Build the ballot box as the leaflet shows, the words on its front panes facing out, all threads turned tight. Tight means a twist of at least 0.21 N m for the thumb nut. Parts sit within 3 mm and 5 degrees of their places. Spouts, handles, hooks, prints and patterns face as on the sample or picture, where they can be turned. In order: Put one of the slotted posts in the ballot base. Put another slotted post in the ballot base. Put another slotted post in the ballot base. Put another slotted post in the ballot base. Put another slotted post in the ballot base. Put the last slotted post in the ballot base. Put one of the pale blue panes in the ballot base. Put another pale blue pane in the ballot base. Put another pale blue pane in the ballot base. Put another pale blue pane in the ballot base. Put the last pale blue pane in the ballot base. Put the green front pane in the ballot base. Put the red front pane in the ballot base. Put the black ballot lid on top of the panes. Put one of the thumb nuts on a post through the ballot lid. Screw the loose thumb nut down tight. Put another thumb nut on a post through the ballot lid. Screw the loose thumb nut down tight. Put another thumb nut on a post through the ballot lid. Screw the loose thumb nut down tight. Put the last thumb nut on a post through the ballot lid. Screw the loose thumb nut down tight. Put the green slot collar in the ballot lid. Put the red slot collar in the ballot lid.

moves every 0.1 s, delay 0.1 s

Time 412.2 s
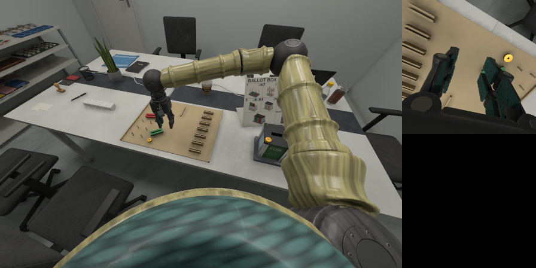C551 R450635379501600500400501509044e568557378 E485551

R449507504500496501500e450506504
R450512504501497501500e450508502
R458524504501497501500e456515501
R467533503501497501500e467522501
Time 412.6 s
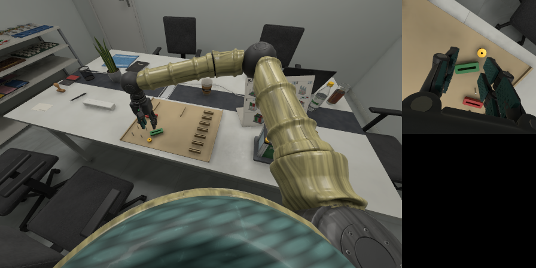C551 R429640381501600500400501503044e547561380 E485551

R480539502501497501500e478525500
R491539502501497501500e487521500
R498529501e495516500
R500516501e499509501
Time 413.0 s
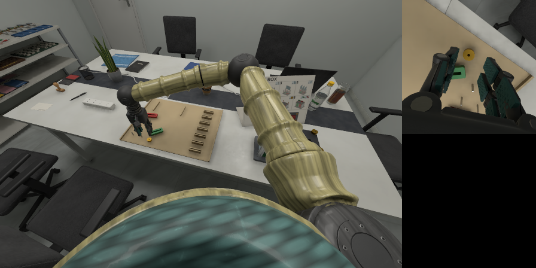C551 R423655381500600500400500499044e539568379 E485551

R501509500500500500500
hold
hold
hold
